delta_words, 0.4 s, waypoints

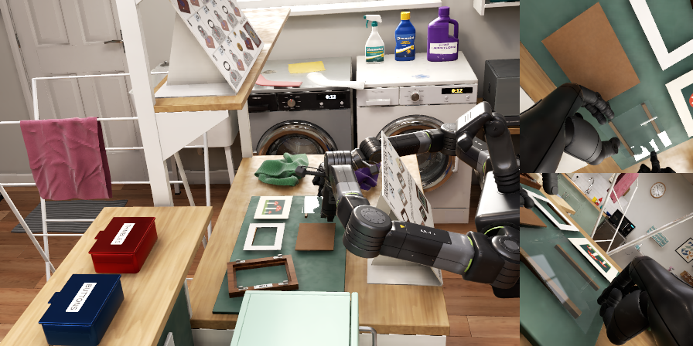R 117 947 1789, -48 88 -3, -86 -48 -18, 0, tips 22 44 81, 17 48 125, 6 43 75, -10 40 66, -23 39 60. L 121 894 1620, -4 49 87, 7 -87 50, 28, tips 15 -25 124, 24 -68 125, 6 -68 125, -10 -40 66, -21 -39 59. Base. Camera 975, -4 43 90, 100 9 0

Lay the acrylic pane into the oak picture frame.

R down 5 tipaway 0t500500500i500500500m500500500r500500501l500500500 L near 1 tipaway 0 open 1t500501500i500500500m500500500r500500500l500500500 B500500500
